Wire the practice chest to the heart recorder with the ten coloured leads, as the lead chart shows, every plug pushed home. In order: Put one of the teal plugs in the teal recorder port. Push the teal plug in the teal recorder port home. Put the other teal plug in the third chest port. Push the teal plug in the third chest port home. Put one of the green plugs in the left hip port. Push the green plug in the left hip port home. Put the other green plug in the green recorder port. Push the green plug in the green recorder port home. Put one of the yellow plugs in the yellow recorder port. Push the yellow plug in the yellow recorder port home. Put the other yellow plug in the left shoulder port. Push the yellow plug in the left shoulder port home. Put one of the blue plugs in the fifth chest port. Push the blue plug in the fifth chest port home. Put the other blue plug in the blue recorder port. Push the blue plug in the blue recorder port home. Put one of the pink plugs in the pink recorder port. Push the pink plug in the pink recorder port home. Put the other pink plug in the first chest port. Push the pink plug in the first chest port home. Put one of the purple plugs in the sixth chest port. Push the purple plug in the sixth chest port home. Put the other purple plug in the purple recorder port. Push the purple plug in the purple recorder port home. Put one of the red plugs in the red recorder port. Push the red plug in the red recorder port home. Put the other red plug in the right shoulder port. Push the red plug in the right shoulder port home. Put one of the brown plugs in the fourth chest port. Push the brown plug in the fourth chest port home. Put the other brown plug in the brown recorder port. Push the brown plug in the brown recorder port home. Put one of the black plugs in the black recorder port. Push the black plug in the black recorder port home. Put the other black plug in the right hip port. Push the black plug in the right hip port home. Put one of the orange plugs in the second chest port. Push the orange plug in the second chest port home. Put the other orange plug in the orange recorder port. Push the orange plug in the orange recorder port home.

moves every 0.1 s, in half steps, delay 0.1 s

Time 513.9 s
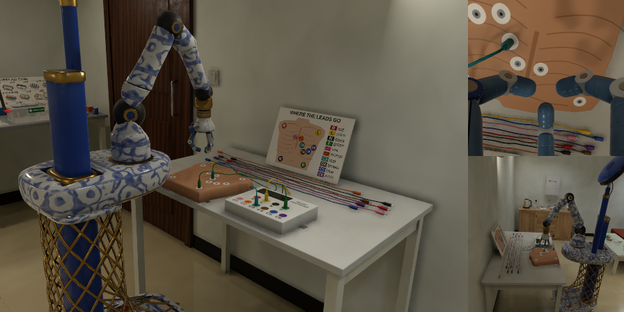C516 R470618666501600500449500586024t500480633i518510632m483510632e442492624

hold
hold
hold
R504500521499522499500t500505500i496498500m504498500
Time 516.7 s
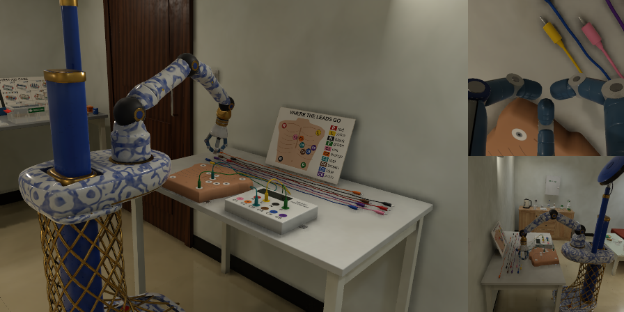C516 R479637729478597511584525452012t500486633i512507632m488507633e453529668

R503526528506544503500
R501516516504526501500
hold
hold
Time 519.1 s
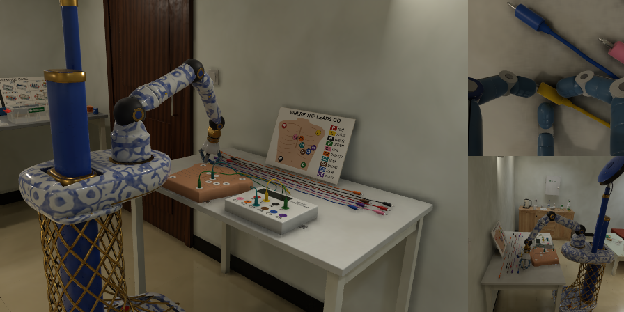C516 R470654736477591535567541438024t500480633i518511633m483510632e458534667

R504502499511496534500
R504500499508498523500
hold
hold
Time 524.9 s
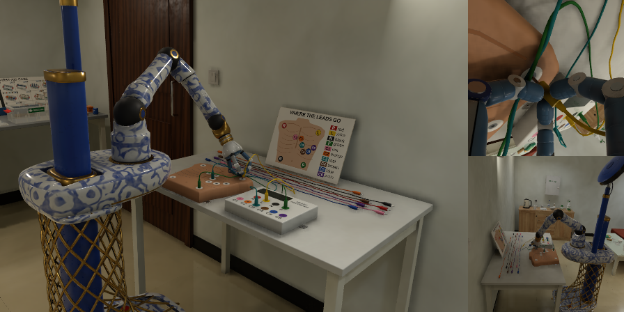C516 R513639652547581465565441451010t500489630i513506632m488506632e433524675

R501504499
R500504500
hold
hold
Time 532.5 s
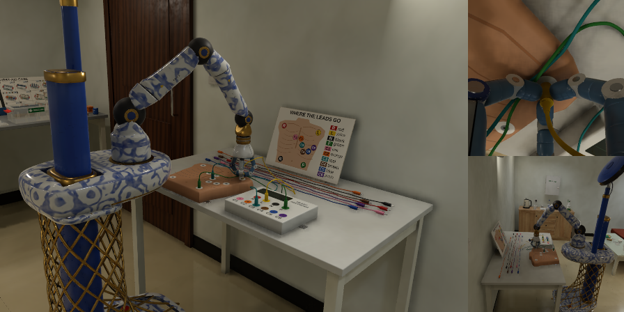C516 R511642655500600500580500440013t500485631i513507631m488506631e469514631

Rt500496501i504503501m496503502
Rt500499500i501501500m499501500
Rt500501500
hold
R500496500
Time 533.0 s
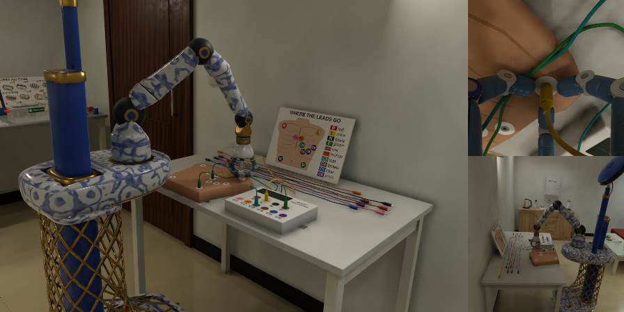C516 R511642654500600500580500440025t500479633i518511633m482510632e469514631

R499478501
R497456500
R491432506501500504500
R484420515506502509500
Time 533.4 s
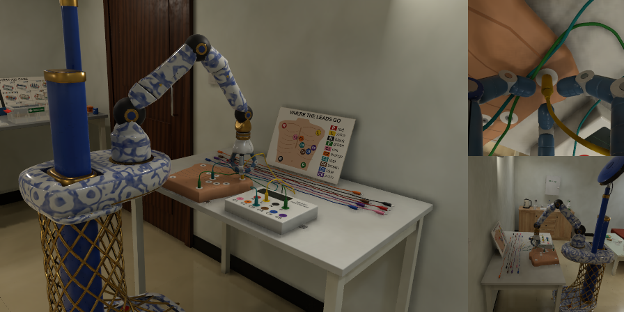C516 R511636655500600500580500440025t500480633i518511633m482510632e466511630

R477428542508504511500
R471444568510504513500e486486494
R468464587511502514500
R468480593511504514500
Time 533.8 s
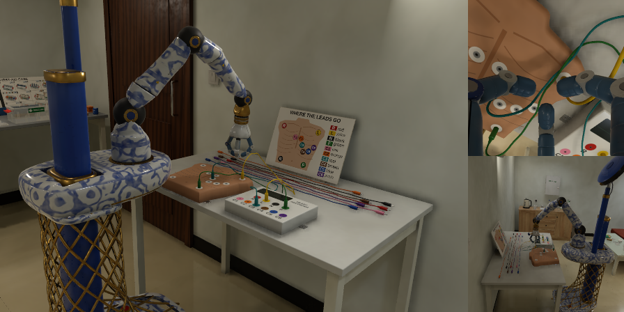C516 R505621666493600507578510438025t500480633i518511633m482510632e460504627

R468494599511504514500
R468498599511502514500
R468500596511504514500
R468502596513504513500
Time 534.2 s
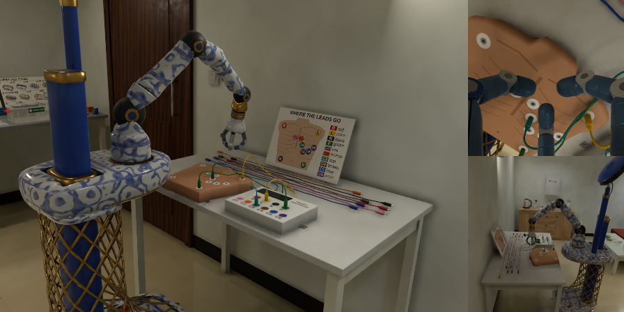C516 R498620687482597514575523437025t500480633i518511633m482510632e462508633

R466506597513504513500
R466510597513504513500
R468520596514504511500
R469530592514504511500
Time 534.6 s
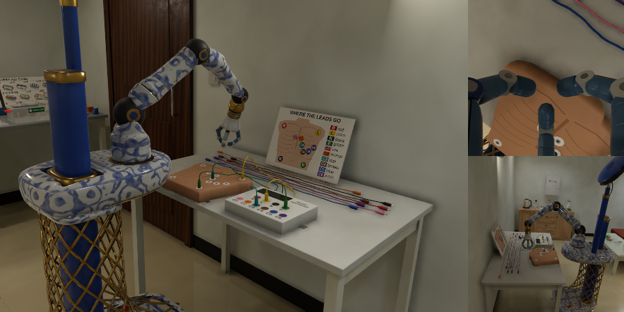C516 R490621708473594523570535438025t500480633i518511633m482510632e465515641

R469540589513504513500
R469548586514504511500
R469554580514504511500e524568533
R469554577513504510500e519570531
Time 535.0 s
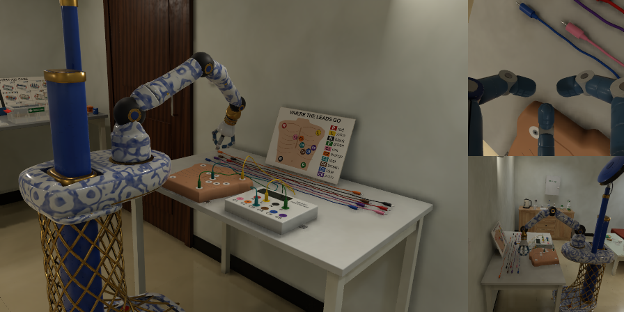C516 R483630728465588531564547439025t500480633i518511633m482510632e468527650

R475550569511504509500
R480542559510504507500
R485532545508504506500
R488524531507502504500
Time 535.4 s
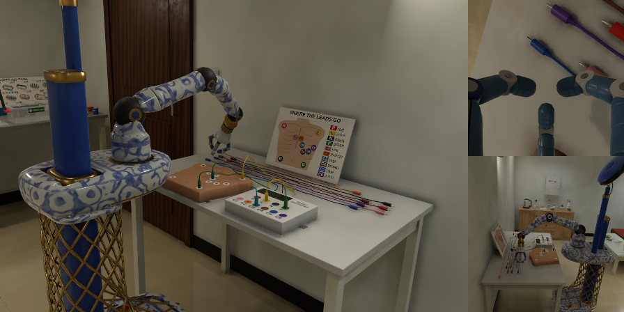C516 R477640742460584538559555441025t500480633i518511633m482510632e471541658

R493514515
hold
R500500500
hold
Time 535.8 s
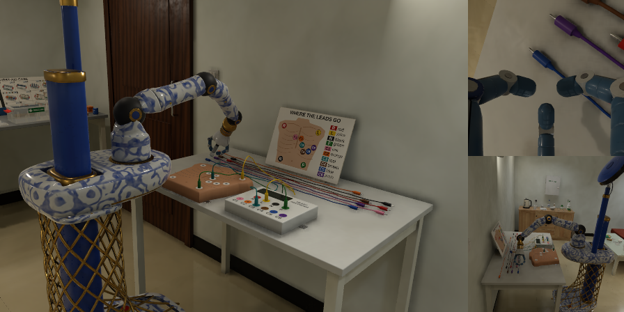C516 R476642745459582540558557442025t500480633i518511633m482510632e471546660

R499502501
R489510514
R476522529
R467532541
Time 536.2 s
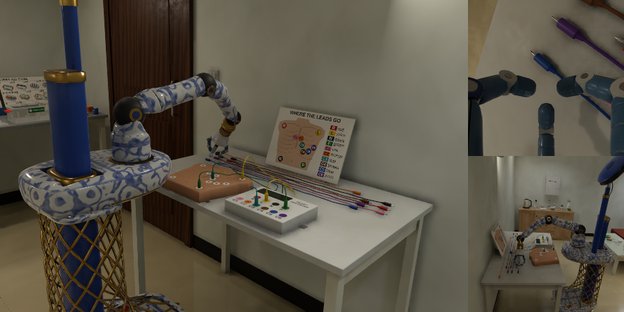C516 R475644748459582540558557442025t500480633i518511633m482510632e471547661

R466536542501500499500
R476532529
R489524514
R497520503
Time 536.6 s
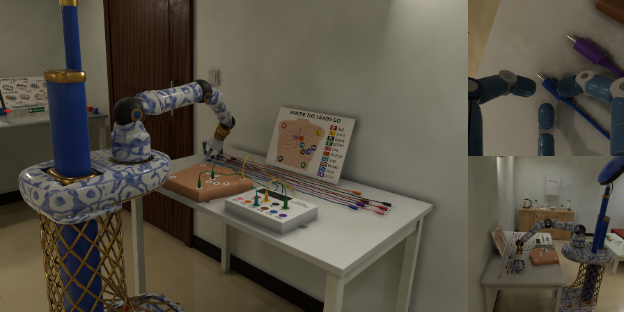C516 R469651755459582540558557442025t500480633i518511633m482510632e467554667

R500518500
hold
R500504500
Rm500501501
Ri499500501
Rt500503500i498499501m502500501
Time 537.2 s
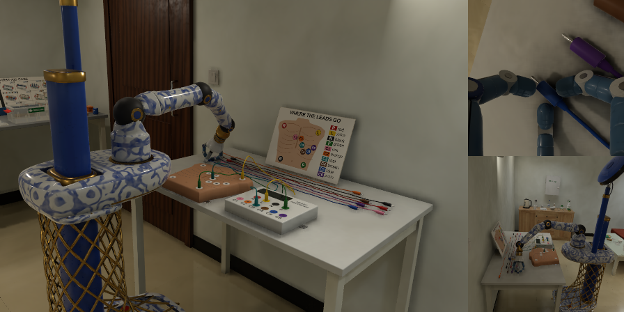C516 R469653755460582540559557442024t500480633i518509632m482509632e466557668

R500504500501500501500t500505500i496498501m504499501
R500506500t500505500i495498500m504499500
Rt500504500i495498500m505499500
R499508501t500504500i495498500m505499500
Rt500499500i499501500
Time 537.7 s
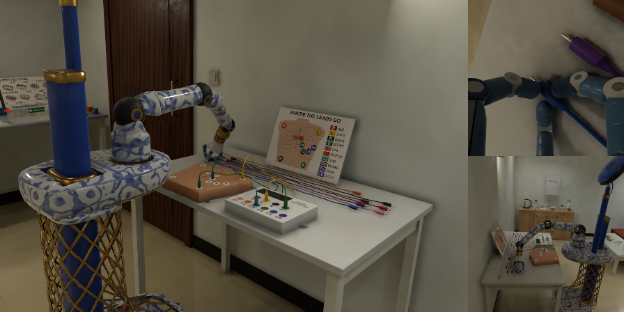C516 R469654755459582541558557443015t500485633i514507633m485507632e467557668

Rm504499500
R500500500t500501499i496499498m502500499
R500488500t500504499i494498497m503500498
R500472497t500504498m504499497
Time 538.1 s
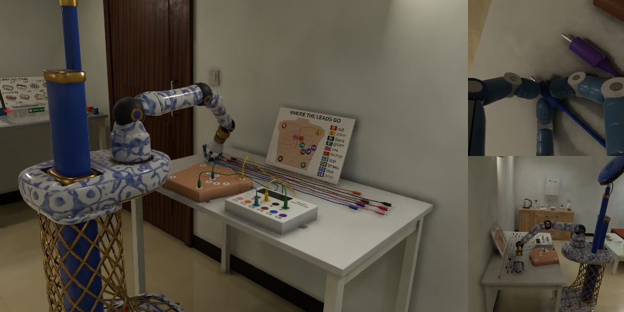C516 R469654755459582541558558443012t500485632i513506633m488505633e467557668

R502458490i494498497
R502456490i495499497
R502460490t500500501
R500476494
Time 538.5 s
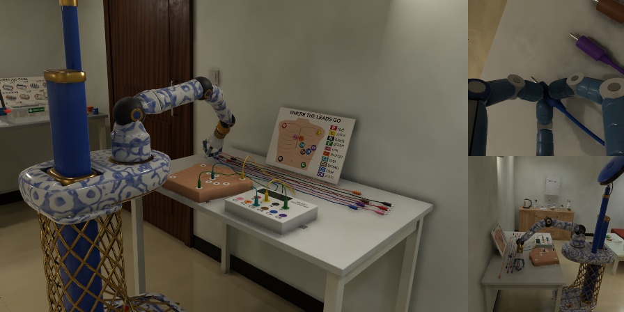C516 R469646754460582541558558443010t500488631i512505633m488505632e467550666

Rt500499501
hold
Rm505500497
hold
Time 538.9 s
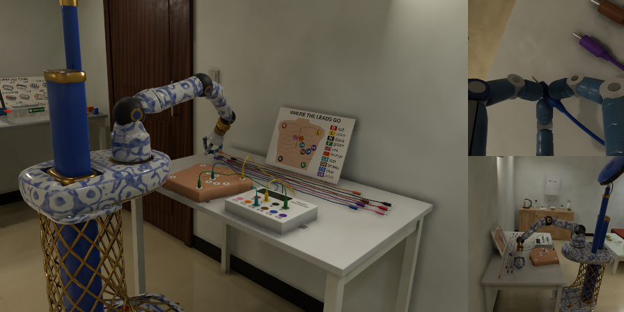C516 R469643753459582541558558443010t500487631i512505633m488505632e467548665

hold
R503488480496502496500
R505472459490502490500
R506456441486502486500
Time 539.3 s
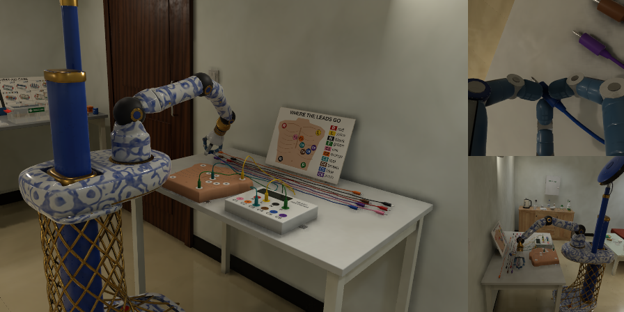C516 R469643752460583540559556442010t500487632i512505633m488506632e467546664

R509450427480502483500t500501499i494499497m506499497
R511446417478504480500i493499496
R512444412478504480500t500502499m506499496
R511450408475502480500t500501500
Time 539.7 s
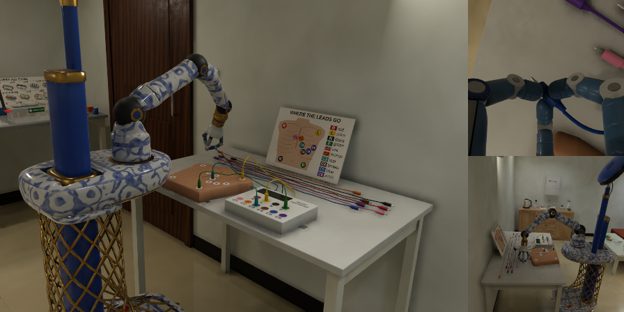C516 R471634739470590532563544435010t500487631i512505633m488506632e461526659

R511458403475502480500m507499496
R511470400475502480500
R514482397473504478500e455450477
R514490397473504478500
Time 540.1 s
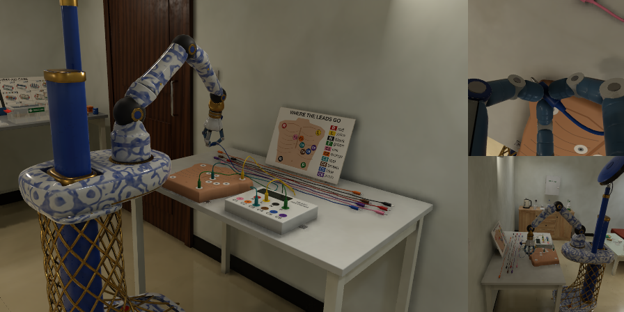C516 R474624715487598515566520428009t500488631i512505633m488506632e450510653

R514496397475502480500
R512498395475502480500i492499496
R512500395475504480500
R512500395473504478500
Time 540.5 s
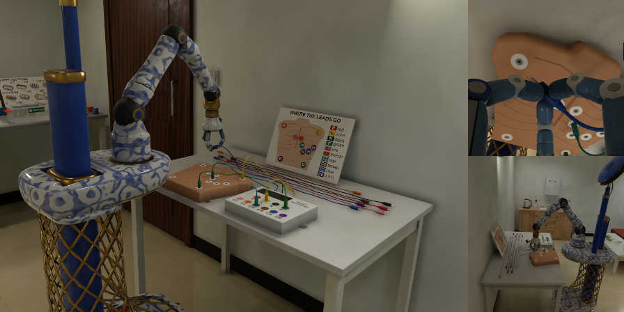C516 R477623695501600501566500425009t500488631i512505633m488506632e442502648

R514500394473502478500
R514498397475502480500
R514498397475504480500
R514500394472504480500
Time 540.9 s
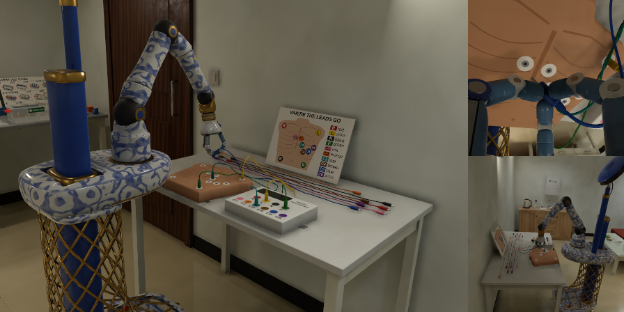C516 R481623669517597481562475426009t500488631i511505633m487506632e434498647

R514502397472504480500
R514502397475504480500t500499501
R512508404475502480500
R509532438479502484500e489542564
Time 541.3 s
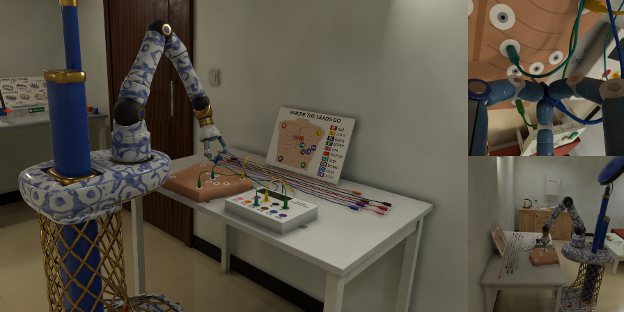C516 R484624646529589464555454430009t500488631i511505633m487506632e428498651

R505556476485502487500i492500495e498562581
R503556494490500493500
R499542499
R499522499
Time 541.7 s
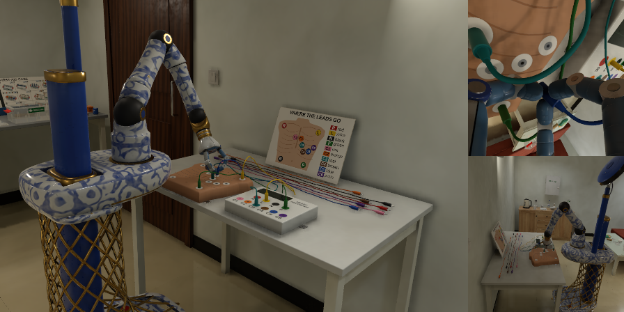C516 R486633637536581454550441436010t500488632i511505633m487506632e428509665

hold
hold
R500500500
hold
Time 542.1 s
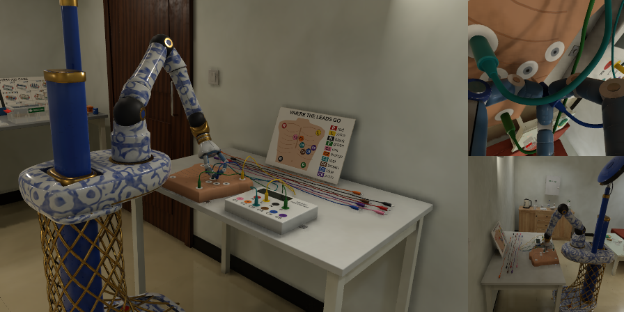C516 R485636637536581453550441436010t500488632i511505633m487506633e428511667

R501506504
R503510506
R501512504
R500510500
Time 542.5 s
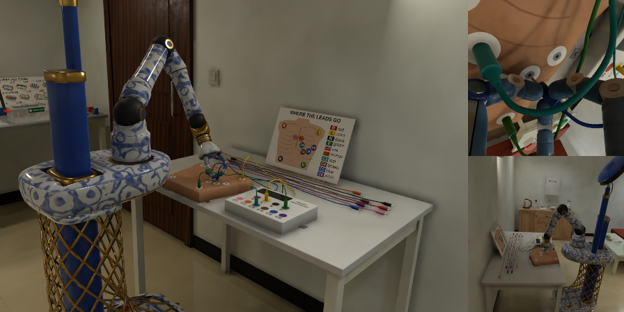C516 R486637638536581454550441436010t500488632i511505633m487506633e428513668

R500508494
R500506492
R500504494
R500504497t500502500i494497497m506498497
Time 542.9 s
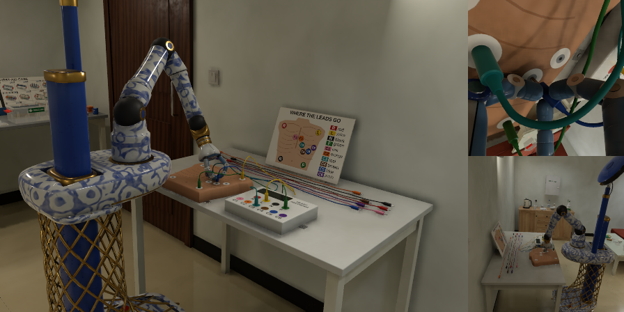C516 R486639637536581454550441436010t500488631i511506633m487506633e428514670

Rt500502499i494497496m507497496
Ri494496496
hold
Rt500501500
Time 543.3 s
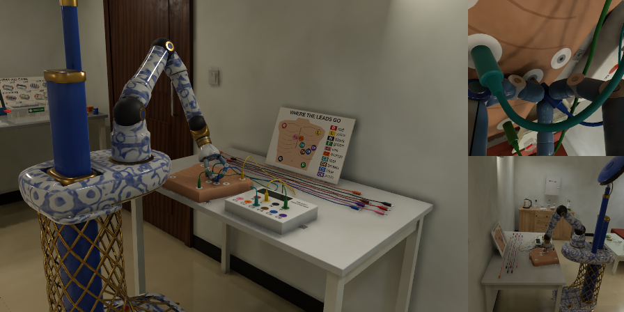C516 R486639637536581454550441436009t500489630i511506633m487506633e428515670

hold
hold
R499500501508500506500t500502500i492497495m508497495
R496500504517500511500t500504498i488495491m512495491
R494502506521500516500t500506497i486493490m514494490
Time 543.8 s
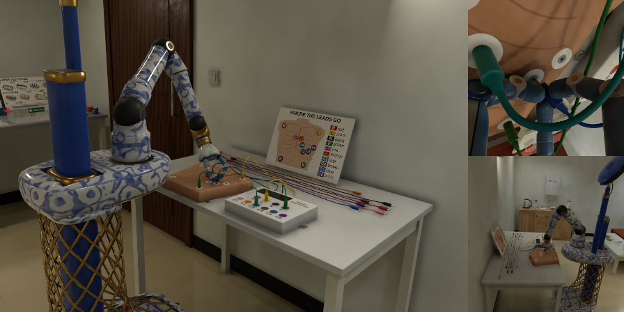C516 R485639637535582455550443435008t500490630i512505633m487506633e430514669

R494502506518500516500
R497504506513500510500t500503498
R499506501
R499510501t500502499
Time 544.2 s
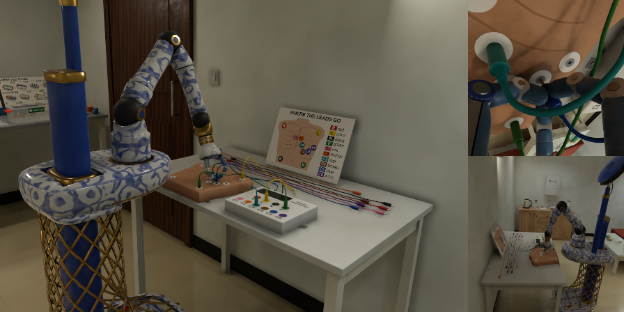C516 R484640638527590466555457428006t500493628i512505633m487505632e437508660

R499510501i485494489
hold
R500504500
hold
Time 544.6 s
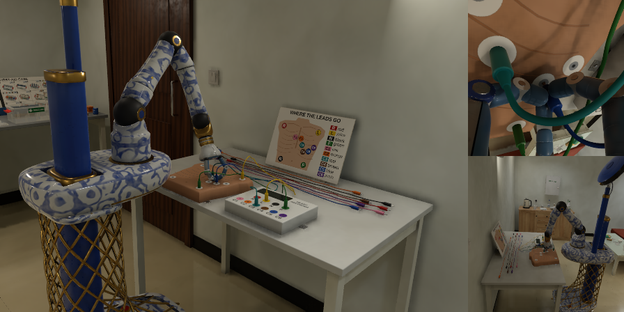C516 R484641639526591467555458428006t500493628i512505633m488505632e437508660

hold
hold
R500502503
R500504503
hold
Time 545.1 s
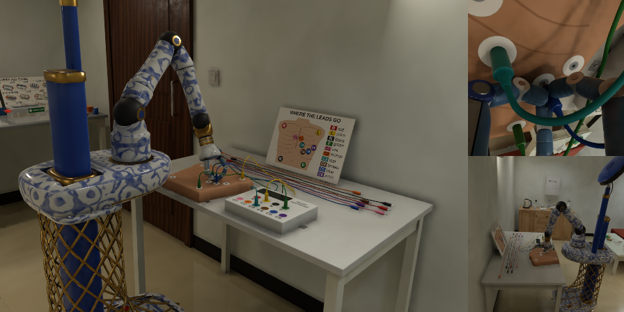C516 R484641639526591467555458428006t500493628i512505633m488505632e437508660

R500506500
R500508500
Rt500501500
hold
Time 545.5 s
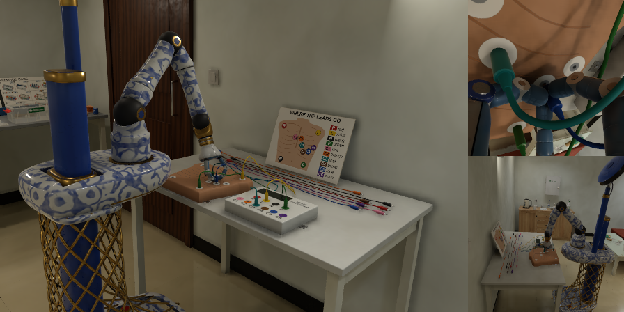C516 R484641639526591467555458428006t500493628i512505633m488505632e437509661

Ri484494489
hold
Rm514494490
R500504500t500503499i482493486m516493488
R500502500t500506497i478491482m520491484
Rt500505498i482493487m516492488
R500500500t500502499i494497496m506497496
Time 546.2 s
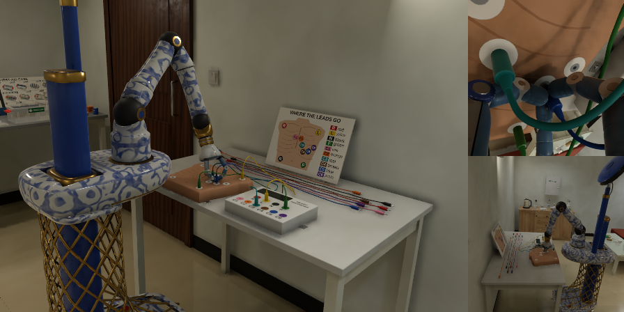C516 R484641639526591467555458428006t500493628i512505633m488505632e437509661

Rt500499500i501500500m499500500
Rt500498500i501501500m499501500
Rt500497500i502501500m498501500
Rt500497500i503502500m498502500
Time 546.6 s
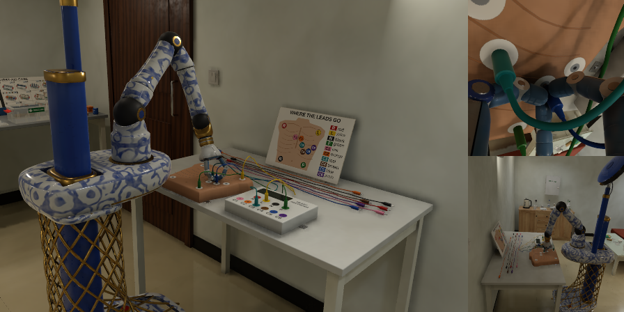C516 R484641639526591467555458428007t500493628i513505633m487505633e437509661

Rt500496500i504502500m497502500
Ri503502500
Rt500496502i501502500m499501500
Rt500496503m500501500
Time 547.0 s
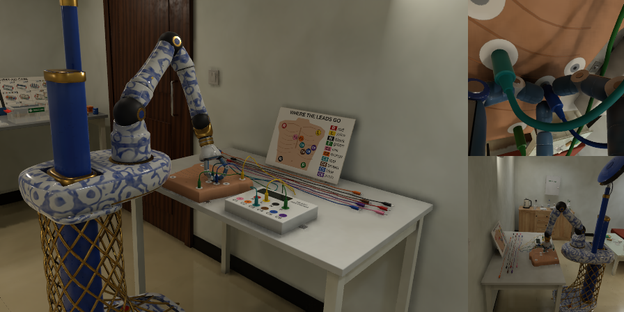C516 R484641639526591467555458428016t500488628i517507633m484507633e437509661

Rt500496503m501501500
Rt500497503i499501499
R500500500501500501500t500498502m500501500
R500498497513500510500t500498502
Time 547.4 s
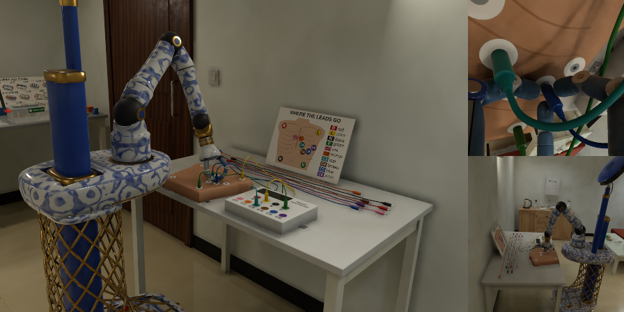C516 R484641639526591467555458428018t500484631i516508633m485508633e437509661

R501498493525500520500t500498501
R504496490529500524500
R506494492531500526500
R504494493532500524500
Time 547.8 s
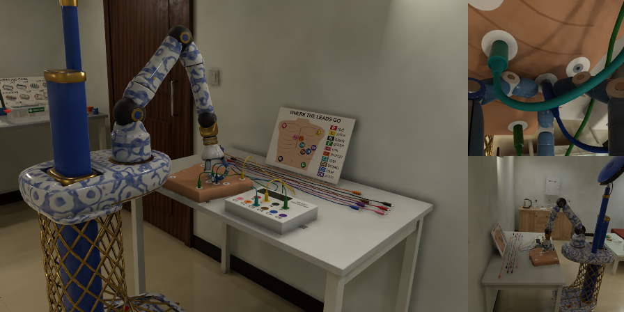C516 R484641638513598483560478423020t500482633i515509632m484509633e448503645

R506496492531500523500
R504496496520500514500
R503498500
hold
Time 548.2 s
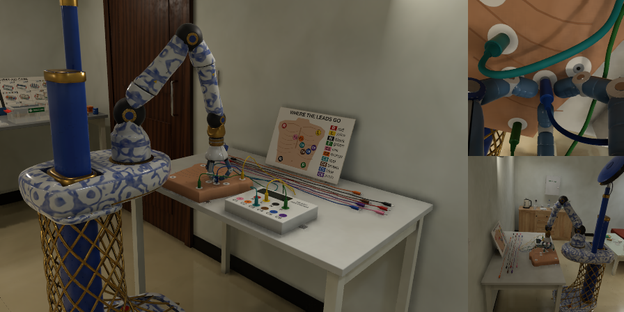C516 R484640638501600499561498421020t500482633i515509632m484509633e460502621

Rt500503500i498499500m503499500
R501500499501500501500t500505500i496498500m505498500
R500500500t500505500i496498500
Rt500505500i496498500m505497500
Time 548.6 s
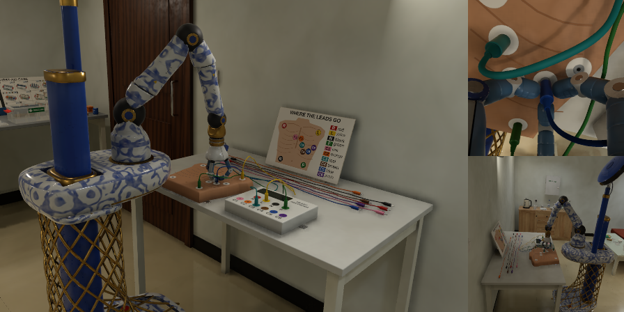C516 R484640638500600500561500421014t500485633i513508633m487507633e460502619

Rt500499500i500500499m505497500
Ri501500500
Rm505497499
Rt500505497i494496496m505497496
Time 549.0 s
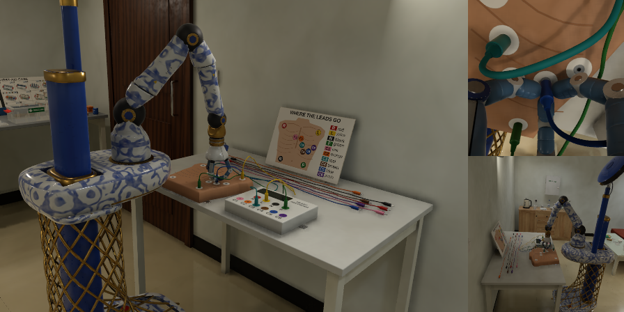C516 R484640638500600500561500421010t500486633i513508633m491505633e460502619

Rt500512493i486492490m512493489
Rt500514491i482490486m515492486
hold
Rt500514490i482489485m516491485
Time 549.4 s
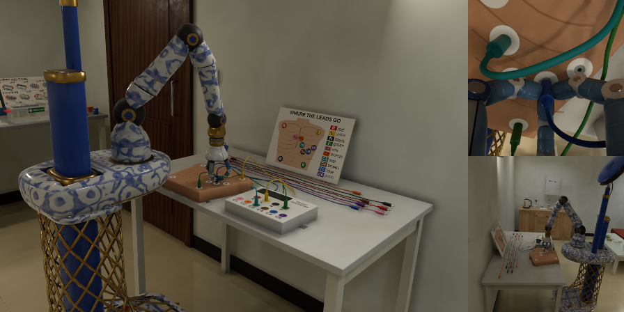C516 R484640638500600500561500421007t500487632i512507632m493504632e460502619

Rt500515489i481489484m517491483
R501504499t500517488i479487482m519490481
R501508499t500518486i478487479m520489479
R500512500
